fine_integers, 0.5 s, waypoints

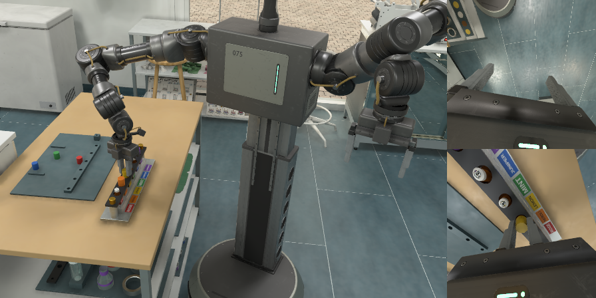R 334 -397 100, -1 0 -100, 3 100 0, 23. L 436 436 480, 0 0 -100, 0 100 0, 110. Base. Camera 1307 474 990, -77 -37 -52, -46 89 4
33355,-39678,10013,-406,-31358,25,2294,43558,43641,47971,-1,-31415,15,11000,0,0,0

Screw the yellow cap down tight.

33481,-39654,9997,-1361,-31366,9,3292,43586,43639,47960,-1,-31413,16,11000,-1,-10,2
